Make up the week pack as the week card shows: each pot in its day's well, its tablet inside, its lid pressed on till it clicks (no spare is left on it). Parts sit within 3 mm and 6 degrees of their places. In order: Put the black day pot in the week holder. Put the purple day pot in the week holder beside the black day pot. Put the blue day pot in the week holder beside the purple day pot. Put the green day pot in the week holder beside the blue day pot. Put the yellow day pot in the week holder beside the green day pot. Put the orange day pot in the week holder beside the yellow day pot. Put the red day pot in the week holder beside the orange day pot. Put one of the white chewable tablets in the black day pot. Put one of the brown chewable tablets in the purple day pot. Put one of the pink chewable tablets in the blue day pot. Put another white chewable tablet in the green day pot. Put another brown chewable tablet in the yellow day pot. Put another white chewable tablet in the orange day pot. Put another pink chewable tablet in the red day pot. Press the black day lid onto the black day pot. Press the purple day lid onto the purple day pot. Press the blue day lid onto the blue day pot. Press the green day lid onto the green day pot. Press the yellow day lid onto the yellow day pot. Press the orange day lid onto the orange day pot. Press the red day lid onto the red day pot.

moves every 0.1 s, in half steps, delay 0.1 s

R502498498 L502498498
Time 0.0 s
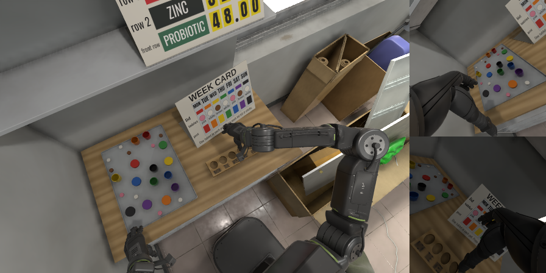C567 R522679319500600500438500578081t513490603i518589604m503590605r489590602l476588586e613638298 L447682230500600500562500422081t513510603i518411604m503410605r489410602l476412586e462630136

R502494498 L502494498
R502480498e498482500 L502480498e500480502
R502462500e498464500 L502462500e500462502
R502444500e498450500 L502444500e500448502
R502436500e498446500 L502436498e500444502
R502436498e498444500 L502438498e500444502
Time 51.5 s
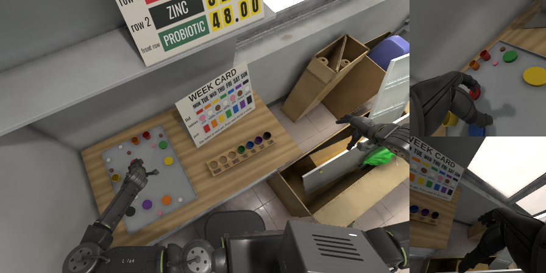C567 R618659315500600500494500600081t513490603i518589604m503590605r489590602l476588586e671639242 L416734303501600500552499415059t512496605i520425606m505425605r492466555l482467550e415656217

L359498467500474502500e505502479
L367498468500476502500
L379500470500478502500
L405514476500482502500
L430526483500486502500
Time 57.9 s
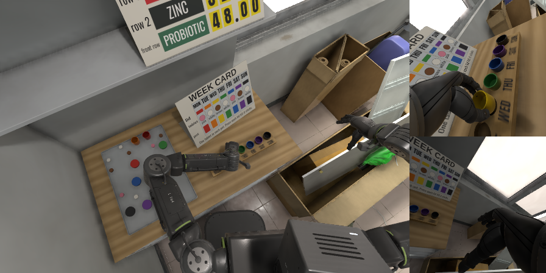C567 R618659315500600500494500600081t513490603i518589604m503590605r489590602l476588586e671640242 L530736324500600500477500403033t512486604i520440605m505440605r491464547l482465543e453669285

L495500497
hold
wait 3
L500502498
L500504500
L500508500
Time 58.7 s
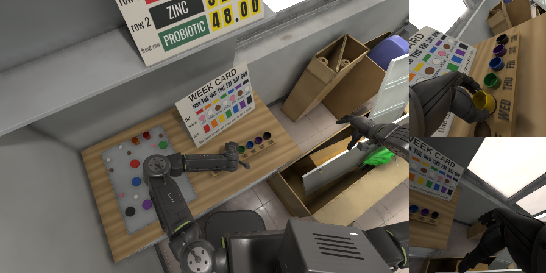C567 R618659315500600500494500600081t513490603i518589604m503590605r489590602l476588586e671640242 L529736324500600500477500403033t512486604i520440605m505440605r491464547l482465543e453669285

L500512498e502502502
L498514498e507502503
L498514498
L498514498
L498514498
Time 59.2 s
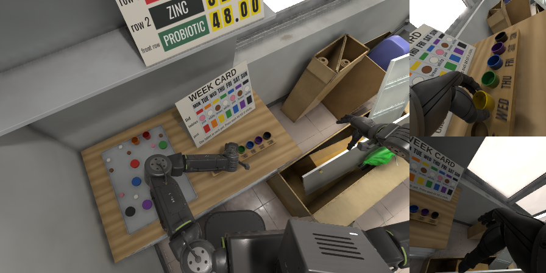C567 R618659315500600500494500600081t513490603i518589604m503590605r489590602l476588586e671640242 L529739324500600500477500403033t512486604i520440605m505440605r491464547l482465543e453670285

L498510498
hold
L499502496
hold
hold
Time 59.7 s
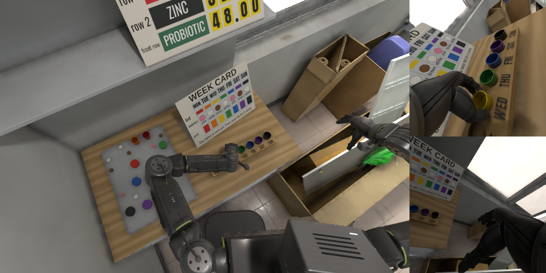C567 R618659315500600500494500600081t513490603i518589604m503590605r489590602l476588586e671640242 L529741324500600500477500403033t512486604i520440605m505440605r491464547l482465543e454671285

hold
L498498498t500487498i500506499m500507498
L498496498t500495500i500502500m500503500
Lt500501500i500499500m500499500
Lt500501500m500499500
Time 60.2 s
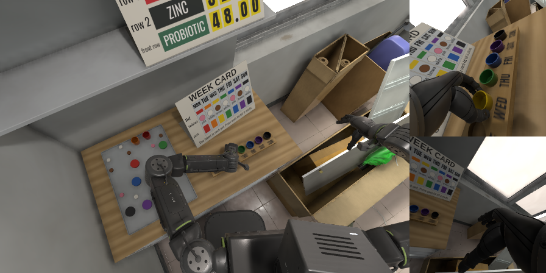C567 R618659315500600500494500600081t513490603i518589604m503590605r489590602l476588586e671640242 L529741324500600500477500403035t512486605i520439605m505439605r491464547l482465543e454671285

L498494498t500501500i500498500m500498500
L498488498t500502500i500497500m500498500
L500472498t500505500i500494500m500494500r500500501l500500501
L495458497t500510500i500489500m500488500r500502503l500502502
L470462493500494500500t500507500i500490500r500501502l500501502
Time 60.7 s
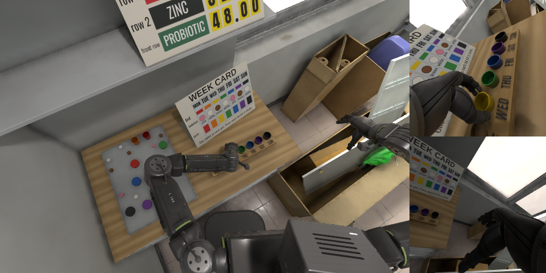C567 R618659315500600500494500600081t513490603i518589604m503590605r489590602l476588586e671640242 L529738324500600500477500403044t512491605i520434605m505435605r491464548l482465544e453670285

L441476490500488500500r500501505l501502504e453482473
L404490484500480498500l500500503e433484454
L377496482500474500500t501500500r500500502l500500503e419482439
L361498483500470500500r500500502l500500501
L356500486498470500500l501500501
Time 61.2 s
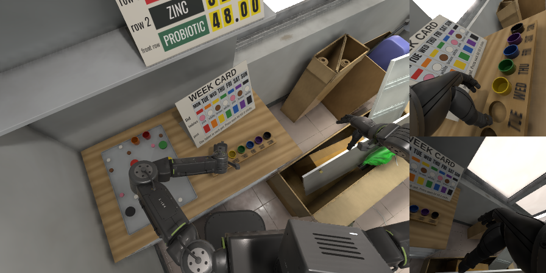C567 R618659315500600500494500600081t513490603i518589604m503590605r489590602l476588586e671640242 L513734322500600500488500401058t512496605i520426605m505426605r491465553l481466548e443666278

L352500491498470500500l501500501
L353500494498468500500r500500501e430480412
L352500499500468500500r500500501l500500501
L355500504500468502500
L353500509500468502500r500501501
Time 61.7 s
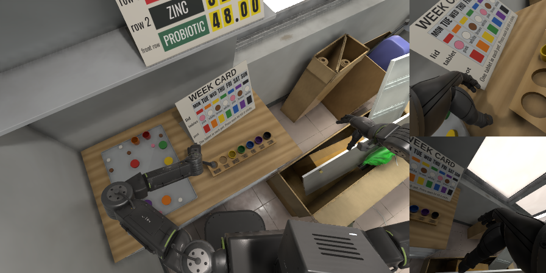C567 R618659315500600500494500600081t513490603i518589604m503590605r489590602l476588586e671640242 L483734321501600500511500401058t513496605i520426605m505426605r491465554l482467549e427663260

L354498515500468502500
L355498518500468500500
L356498522500468500500e483486458
L357498528500468502500
L357498532500468502500
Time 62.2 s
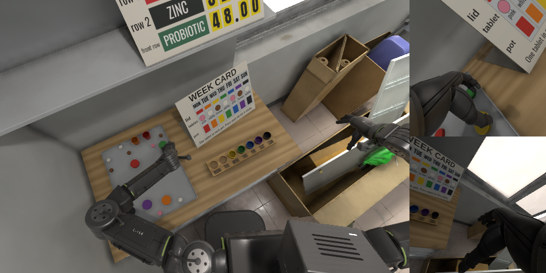C567 R618659315500600500494500600081t513490603i518589604m503590605r489590602l476588586e671640242 L452734325501600499533499406058t513496605i520426605m505426605r491466555l482467550e420661246

L360498538500468502500
L361498542502468502500
L364498547502470502500
L365498551500470502500e514500536
L368498557500468502500e522504557
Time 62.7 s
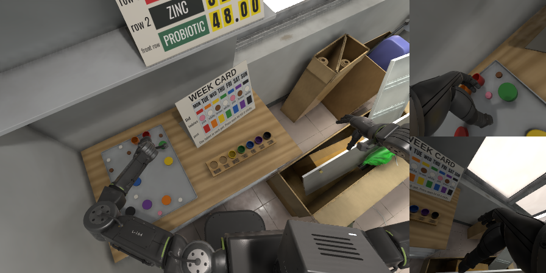C567 R618659315500600500494500600081t513490603i518589604m503590605r489590602l476588586e671640242 L423734333501600500553499415058t513496605i520426605m505426605r491466555l482467550e419660245

L374500560502468502500e529508566
L393512553502474502500
L418522542502480502500
L450522527
L476514514501494504500
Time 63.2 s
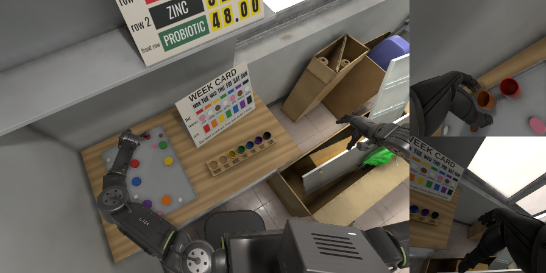C567 R618659315500600500494500600081t513490603i518589604m503590605r489590602l476588586e671640242 L400737344501600500568499427058t513496605i520426605m505426605r491466555l482467550e425662257

hold
L500500500500498502500
hold
hold
L504516499t500495500i500506500m500506500
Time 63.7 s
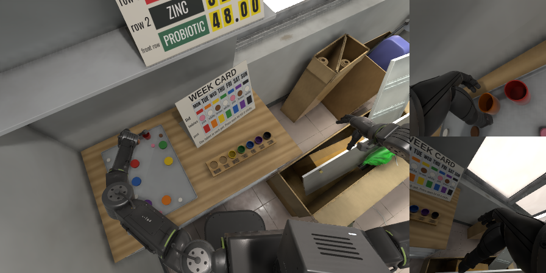C567 R618659315500600500494500600081t513490603i518589604m503590605r489590602l476588586e671640242 L398738345500600500570500429058t513496605i520426605m505426605r491466555l482467550e427664260

L504532499t500489500i500512500m500511500
L504532499t500489500i500512500m500512500
L502522498t500489500i500510500m500511500
L502510498t500495500m500505500
Lt500499500i499501500m500500499
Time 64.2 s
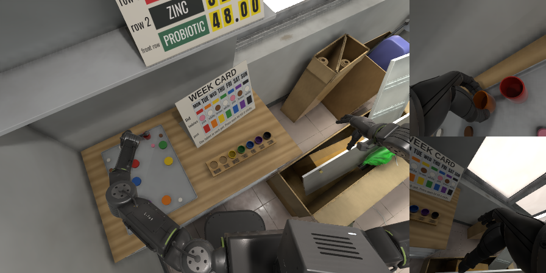C567 R618659315500600500494500600081t513490603i518589604m503590605r489590602l476588586e671640242 L398743346500600500570500429035t513486605i520438605m505438606r491466555l482467550e428666262

Lt501493499i499503499m500502499r500500499l501500499
Lt501487497i499506498m500505498r500500497l501500498
L500496498t501486497i499507499m500506499
L505484495500502500500t501485497i499509499m500508499l500500498
L526460487500506500500m500508498r500500498l500500498
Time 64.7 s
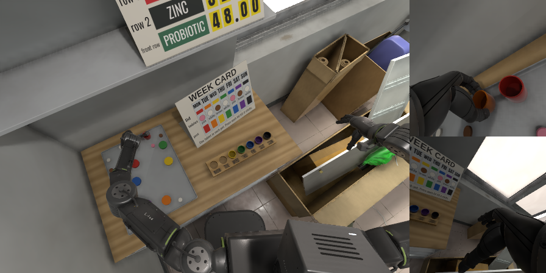C567 R618659315500600500494500600081t513490603i518589604m503590605r489590602l476588586e671640242 L398743345500600500570500429034t513485604i520438605m505438605r492466553l482467548e428667262

L555442477500512500500r500500498
L589448465500520500500r500500498l500500498
L614468454500526500500e471470446
L630486452500530500500m500507498r500500498l500499498
L636494451500532498500
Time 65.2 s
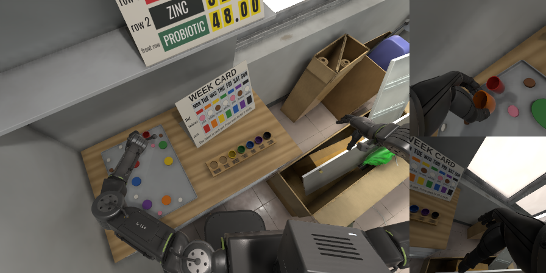C567 R618659315500600500494500600081t513490603i518589604m503590605r489590602l476588586e671640242 L413735340499600500561501421033t513485604i520439606m505439605r492467550l482467545e423661253

L640500452500532498500
L640500454500532498500t500485497r500499498l500499498
L643500456500532498500
L643498458500532498500e504502510
L644498461500532498500e508500521
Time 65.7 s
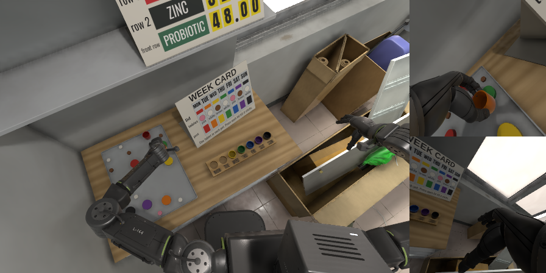C567 R618659315500600500494500600081t513490603i518589604m503590605r489590602l476588586e671639242 L442735331499600500542501409033t513485604i520439606m505439605r492466548l482465543e420660247

L642498464500532498500r500499500
L642498466498532498500
L642498466498532498500
L645498469500532498500
L645500471500532498500r500499499e538512567
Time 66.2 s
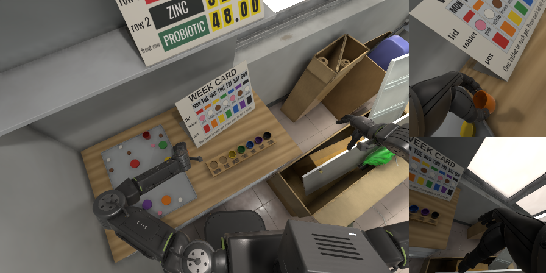C567 R618659315500600500494500600081t513490603i518589604m503590605r489590602l476588586e671640242 L472735324499600500520500402033t513485604i520439606m505439605r492465547l482465542e423661253

L644500474500532498500e547514573
L642500476500532500500e556510580
L642498478500532500500
L641498480500530498500
L621502484500526498500
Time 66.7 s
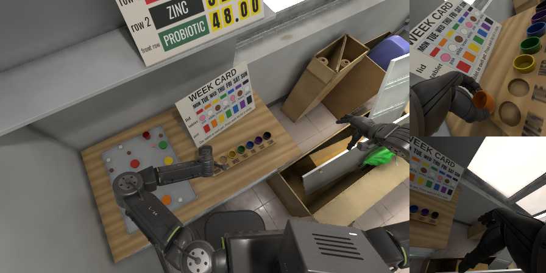C567 R618659315500600500494500600081t513490603i518589604m503590605r489590602l476588586e671639242 L502735319499600500497500400033t513485604i520439606m505439605r492464547l482465542e433664268

L593508486500522498500
L558506492
hold
R497498496 L508500497
hold
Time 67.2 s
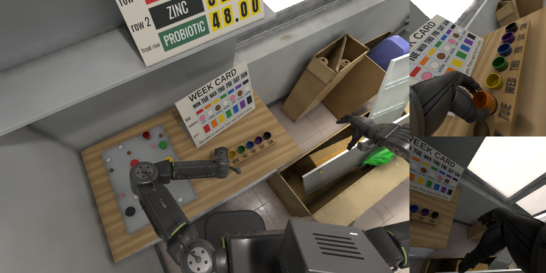C567 R618659315500600500494500600081t513490603i518589604m503590605r489590602l476588586e671640242 L517736318500600500486500401033t513485604i520439606m505439605r492464547l482465542e443668278

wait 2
L498500498
L498502498
L498506498
L500510498
L500512498
L500512498e505502503
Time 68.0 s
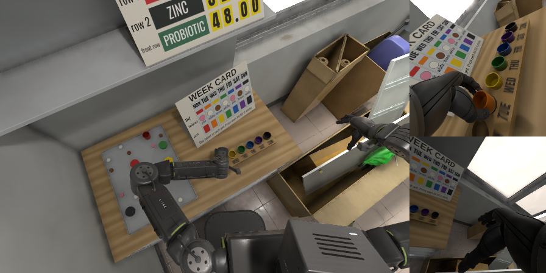C567 R618659315500600500494500600081t513490603i518589604m503590605r489590602l476588586e671640242 L517737318500600500486500401033t513485604i520439606m505439605r492464547l482465542e443669278

L500514498
L498514498
L498514498
L498512498
hold
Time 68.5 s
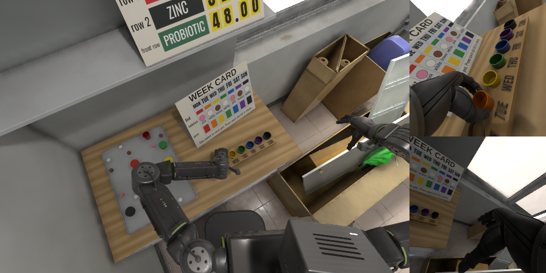C567 R618659315500600500494500600081t513490603i518589604m503590605r489590602l476588586e671640242 L517740318500600500486500401033t513485604i520439606m505439605r492464547l482465542e444670278

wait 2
L500498498t501492499i500504499m500503499
Lt501500500i500501500m500501500
Lt500501500i500499500m500499500
L498498498t500501500i500498500m500498500
L498494498t500501500i500497500m500497500
L498488498t500502500i500497500m500497500
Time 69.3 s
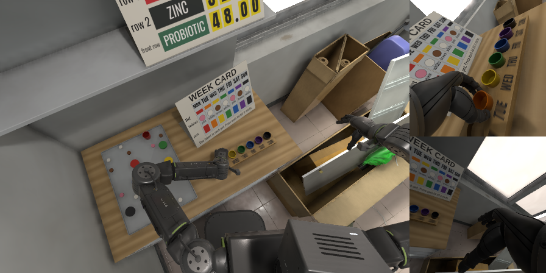C567 R618659315500600500494500600081t513490603i518589604m503590605r489590602l476588586e671640242 L517740318500600500486500401037t513487605i520437606m505438605r492464547l482465542e444670278

L500472498t500508500i500491500m500492500r500501503l500501503
L496458499t500509500i500489500m500490500
L479464497500496500500m500491500r500502506l501502505
L455476499500492500500t500503500i499496500r500500504l500501502e470476479
L425492501500486500500r500500502
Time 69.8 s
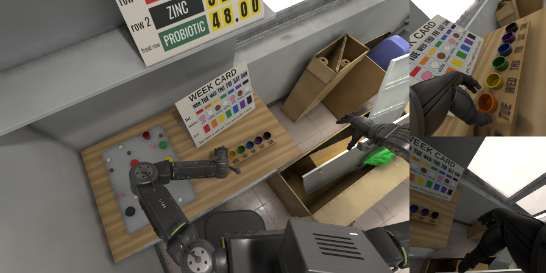C567 R618659315500600500494500600081t513490603i518589604m503590605r489590602l476588586e671640242 L516735318500600500486500401056t513495605i521426606m505427605r492465550l482466545e442668277

L399496505500480500500r500500502l500500501
L380498508500476500500
L366500511500472500500
L361500515500472500500r500500502l500500501e442480423
L359500520500472502500l501500502e451476429
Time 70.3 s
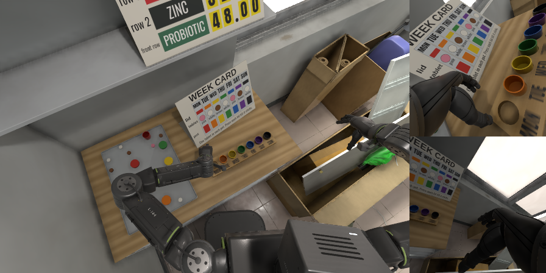C567 R618659315500600500494500600081t513490603i518589604m503590605r489590602l476588586e671640242 L496734319501600500500500400058t513496605i520425606m505425605r492466554l482467548e430664266

L361498528500472502500
L361498532500472502500
L362498538500470500500l500500501
L365498541500470500500
L368498547500472500500
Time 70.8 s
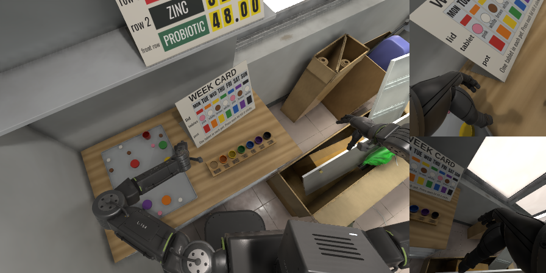C567 R618659315500600500494500600081t513490603i518589604m503590605r489590602l476588586e671640242 L467734325500600500520500402058t513496605i520425606m505425605r492466555l483467550e422661252

L369500551500472502500
L370498557500472502500e504492511
L372498560502470502500
L375496566502470502500
L380498567502472502500
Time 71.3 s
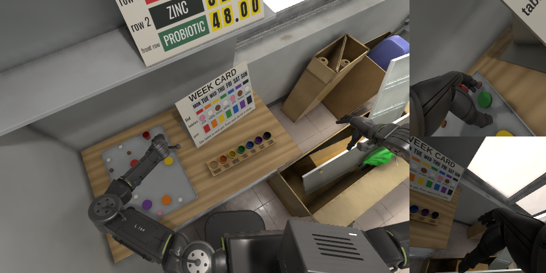C567 R618659315500600500494500600081t513490603i518589604m503590605r489590602l476588586e671640242 L439734336501600499540499408058t513496605i520425606m505425605r492466555l482467550e421660251

L388498568500474502500
L402500565500476502500
L424512553502480502500
L444524540502486502500
L468524524
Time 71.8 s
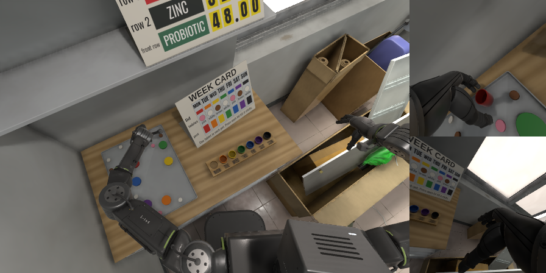C567 R618659315500600500494500600081t513490603i518589604m503590605r489590602l476588586e671640242 L417735350501600499556499417058t513496605i520425606m505425605r492466555l482467550e427662261

L486514513502496502500
hold
L502500500
L504498497500500502500
hold
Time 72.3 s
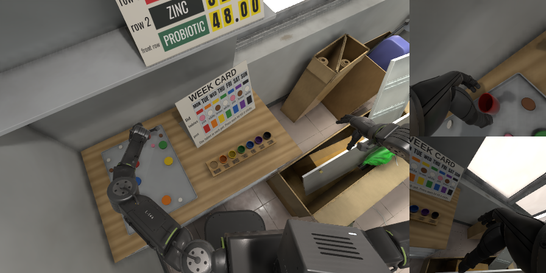C567 R618659315500600500494500600081t513490603i518589604m503590605r489590602l476588586e671640242 L412738353501600500559500419058t513496605i520425606m505425605r492466555l482467550e430664264

hold
hold
L502516500t500495500i500504500m500506500
L502532500t500489500i500509500m500511500
L502534500t500489500i500510500m500512500
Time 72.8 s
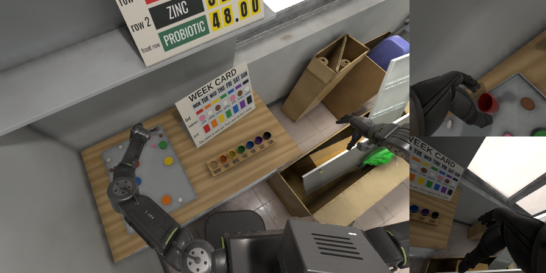C567 R618659315500600500494500600081t513490603i518589604m503590605r489590602l476588586e671640242 L413739353500600500559500419057t513495605i520426606m505426605r492466555l482467550e430665265

L500524498t500489500i500510500m500511500
Lt500495500i500505500m500505500
Lt500502500i500506500m501500500
Lt500496499i500503499m500503499
Lt500490498i500505499m500506498r500500498l500500498
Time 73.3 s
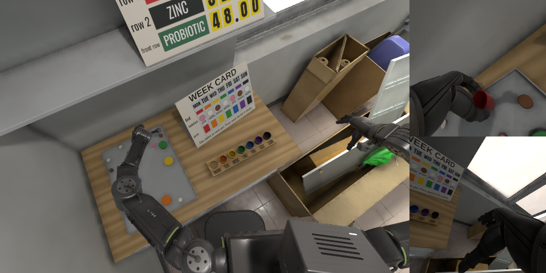C567 R618659315500600500494500600081t513490603i518589604m503590605r489590602l476588586e671640242 L413743353500600500559500419036t513486605i520437606m505437606r492466555l482467550e431667266

L500494498t501483497i500505499m500508498e501494506
L504484497t501487498i500504499m500506498r500500497e498486500
L519460491500504500500t501486498i499506499m500508499l501500498
L541440479500510500500i499507499m500508498r500500498
L569448466500516500500r500500498l501500498
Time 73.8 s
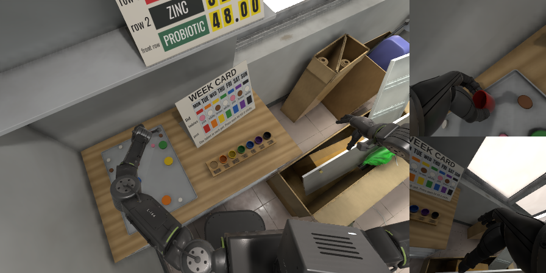C567 R618659315500600500494500600081t513490603i518589604m503590605r489590602l476588586e671640242 L414741353500600500559500419034t513485604i520438605m505438605r492466553l482467548e430665265

L592468454500522500500t501484497i499507499m500509497r499500498l500500498
L611488447500526498500r499500498
L622496443500530498500r500500498l500500498e480492465
L630498439500532498500r500499498e485492474
L631498437500532498500e491496483
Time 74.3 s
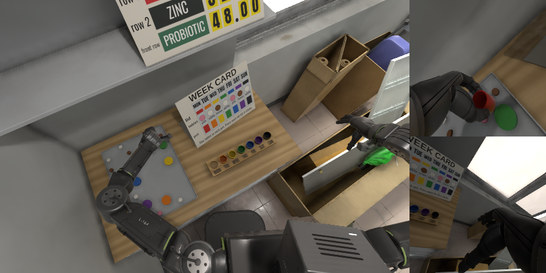C567 R618659315500600500494500600081t513490603i518589604m503590605r489590602l476588586e671640242 L432735345499600500546501411034t513485605i520439606m506439605r492466550l482467545e424661256

L633498435498532498500e494498489
L633500435498532498500t502484497r500499498l500499499e497502494
L633500437498534498500e503504506
L631500437500534498500e506506511
L631500437500532498500e512510520
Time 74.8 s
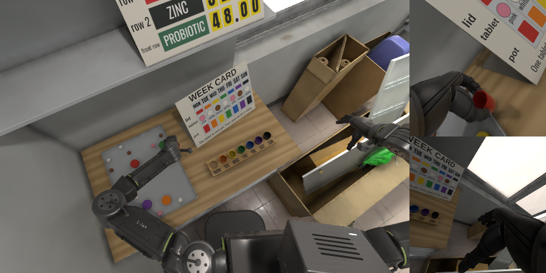C567 R618659315500600500494500600081t513490603i518589604m503590605r489590602l476588586e671640242 L459735332499600500524500403034t513485605i520439606m506439605r492465547l482466543e423660254

L631500437500532498500e517510530
L633498437500532498500
L629498438498532500500
L622500441498530500500
L610500445500528500500
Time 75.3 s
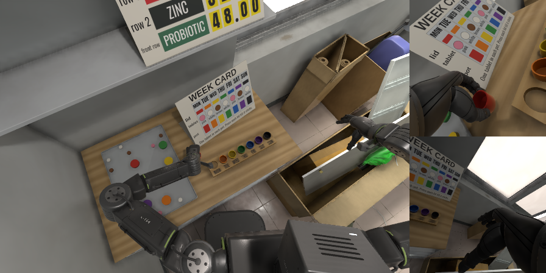C567 R618659315500600500494500600081t513490603i518589604m503590605r489590602l476588586e671640242 L487735320500600500501500400034t514485605i520439606m506439605r492465547l482466543e426663260

L588504457500522498500e531514541
L565508467500516498500
L537508480500510498500
L516504489
hold
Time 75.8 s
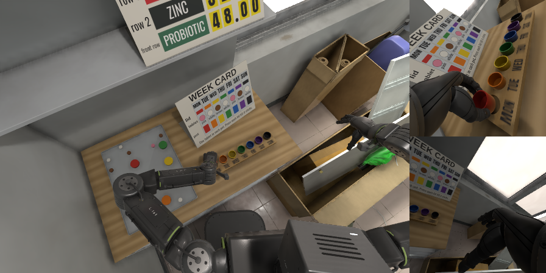C567 R618659315500600500494500600081t513490603i518589604m503590605r489590602l476588586e671639242 L504736312500600500486500401034t514485605i520439606m506439605r492465547l482466543e432666268

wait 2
L500500498
L500502498
L500504500
L500508500
L500510498
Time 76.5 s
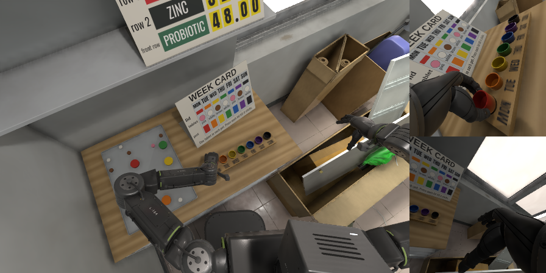C567 R618659315500600500494500600081t513490603i518589604m503590605r489590602l476588586e671640242 L505736311500600500486500401034t514485605i520439606m506439605r492465547l482466543e433666268

L500512498t500484497m499508498r500499500l500499500
L500514498
L500514498
L500514498
L498514498
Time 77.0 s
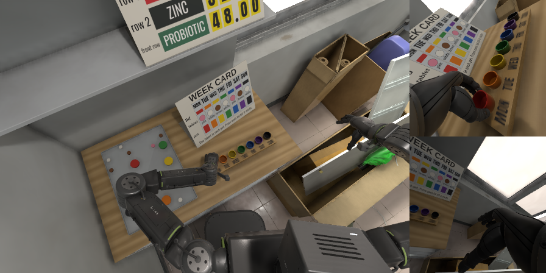C567 R618659315500600500494500600081t513490603i518589604m503590605r489590602l476588586e671640242 L505739311500600500486500401034t513485605i520439606m505439605r492464547l482465543e433668268

hold
hold
L500500498
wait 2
Lt500490498i500504499m500505498
L500498498t500498500i500501500m500501500
Lt500501500i500499500m500499500
Lt500501500i500498500m500498500
L498494498t500502500i500498500m500498500
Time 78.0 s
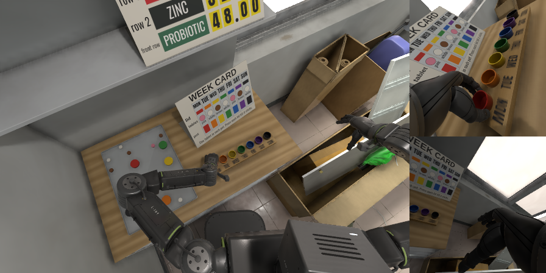C567 R618659315500600500494500600081t513490603i518589604m503590605r489590602l476588586e671640242 L505741311500600500486500401037t513487605i520438606m505438606r492464547l482465543e434669268

L498488498t500502500i500497500m500497500
L500470498t500507500i500492500m500493500r500501502l500500501
L500456498t500509500i500489500m500489500r500502503l501502503
L500462498t500507500r500502506l500502504
Ll500501502
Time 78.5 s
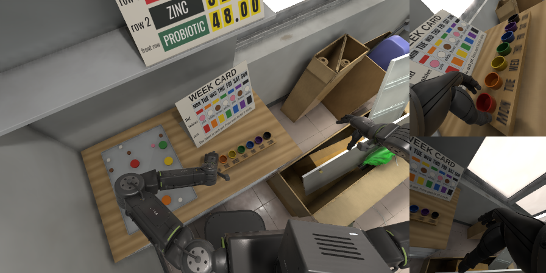C567 R618659315500600500494500600081t513490603i518589604m503590605r489590602l476588586e671640242 L505736311500600500486500401053t513494605i520428606m505428606r492465550l482466545e433667268

Ll500500501
Lm501500500r500500502l500500501
hold
Lr500500502l500500501
hold
Lt500503500i498496500m499510497
Lt500508500i496490500m498529483l500500501
Lt500512499i495487499m499535468
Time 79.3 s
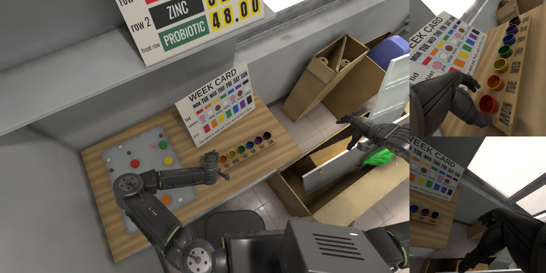C567 R618659315500600500494500600081t513490603i518589604m503590605r489590602l476588586e671640242 L505734311500600500486500401058t513497605i520425606m505427605r492466555l482467548e432666268

Lt500511498i494490498m501526465l501500502
hold
hold
Lm500501495
Lm500500496
